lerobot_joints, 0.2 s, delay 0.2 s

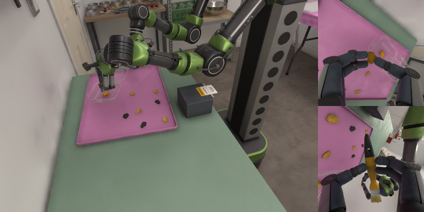R joints -19 22 104 18 -98 -78, 574 108 1000, 5 90 -43, -43 40 81, 15, tips 0 -16 129, 12 16 130, -12 16 130. L joints 9 36 80 56 -86 107, 747 190 977, 34 -25 -91, 27 -90 35, 11, tips 0 15 129, 12 -14 131, -12 -13 131. Torso joints 574. Base. Camera 663 900 1411, -14 -75 -64, -97 25 -7
{"right_j1.pos": -19.0, "right_j2.pos": 22.2, "right_j3.pos": 103.8, "right_j4.pos": 18.2, "right_j5.pos": -98.1, "right_j6.pos": -78.0, "right_grip.pos": 12, "right_thumb_x.pos": 0.0, "right_thumb_y.pos": -16.3, "right_thumb_z.pos": 128.5, "right_index_x.pos": 11.5, "right_index_y.pos": 16.0, "right_index_z.pos": 130.0, "right_middle_x.pos": -11.5, "right_middle_y.pos": 15.7, "right_middle_z.pos": 129.9, "left_j1.pos": 8.8, "left_j2.pos": 36.4, "left_j3.pos": 80.4, "left_j4.pos": 55.9, "left_j5.pos": -86.3, "left_j6.pos": 107.2, "left_grip.pos": 9, "left_thumb_x.pos": 0.0, "left_thumb_y.pos": 15.0, "left_thumb_z.pos": 128.8, "left_index_x.pos": 11.5, "left_index_y.pos": -14.0, "left_index_z.pos": 131.3, "left_middle_x.pos": -11.5, "left_middle_y.pos": -12.6, "left_middle_z.pos": 131.0, "t1.pos": 573.9, "forward.pos": 0.0, "left.pos": 0.0, "turn_left.pos": 0.0}

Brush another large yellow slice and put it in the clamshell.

{"right_j1.pos": -16.3, "right_j2.pos": 20.2, "right_j3.pos": 115.7, "right_j4.pos": 19.9, "right_j5.pos": -108.5, "right_j6.pos": -67.3, "right_grip.pos": 0, "right_thumb_x.pos": 0.0, "right_thumb_y.pos": -4.4, "right_thumb_z.pos": 121.8, "right_index_x.pos": 11.5, "right_index_y.pos": 5.8, "right_index_z.pos": 124.8, "right_middle_x.pos": -11.5, "right_middle_y.pos": 5.8, "right_middle_z.pos": 124.3, "left_j1.pos": -4.6, "left_j2.pos": 45.3, "left_j3.pos": 61.2, "left_j4.pos": 36.8, "left_j5.pos": -82.5, "left_j6.pos": 119.3, "left_grip.pos": 0, "left_thumb_x.pos": 0.0, "left_thumb_y.pos": 9.2, "left_thumb_z.pos": 125.3, "left_index_x.pos": 11.5, "left_index_y.pos": -7.9, "left_index_z.pos": 127.5, "left_middle_x.pos": -11.5, "left_middle_y.pos": -9.2, "left_middle_z.pos": 129.6, "t1.pos": 573.8, "forward.pos": -0.1, "left.pos": 0.0, "turn_left.pos": 0.0}
